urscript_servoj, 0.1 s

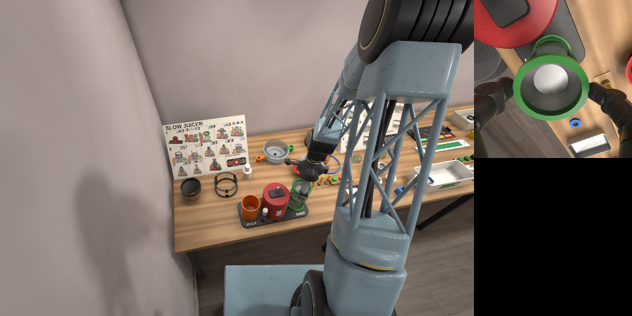R joints 9 32 -2 129 4 18 4, 544 -91 178, 1 0 -100, 95 -31 1, 81, tips 0 -55 176, 30 95 176, 0 49 178, -30 95 176. Torso joints 597. Base. Camera 18 202 985, 65 0 -76, -1 -100 0
servoj([0.1485, 0.5570, -0.0421, 2.2595, 0.0752, 0.3131, 0.0645])
rq_move(120)
set_thumb([0.000, -0.055, 0.176])
set_index([0.030, 0.095, 0.176])
set_middle([0.000, 0.049, 0.178])
set_ring([-0.030, 0.095, 0.176])
set_torso([0.597])
set_base([0.000, 0.000, 0.0000])

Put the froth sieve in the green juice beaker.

servoj([0.1479, 0.5957, -0.0414, 2.2618, 0.0765, 0.2636, 0.0662])
rq_move(145)
set_thumb([0.000, -0.042, 0.175])
set_middle([0.000, 0.030, 0.175])
set_ring([-0.030, 0.094, 0.176])
set_base([0.000, 0.000, -0.0001])
